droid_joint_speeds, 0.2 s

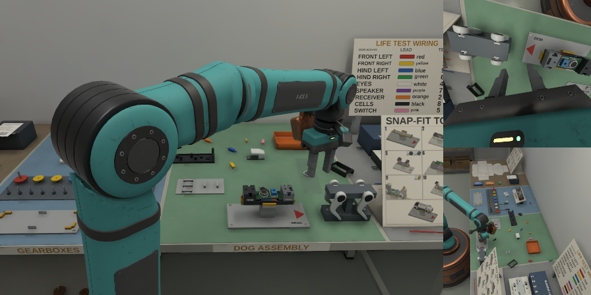R joints 30 -1 102 0 78 -71, 571 -288 141, 0 0 -100, -66 75 0, 41. Camera -208 -238 616, 84 24 -48, 27 -96 0

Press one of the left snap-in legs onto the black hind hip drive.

[0.10, 0.17, -0.18, 0.02, 0.04, 0.92, 0.63]
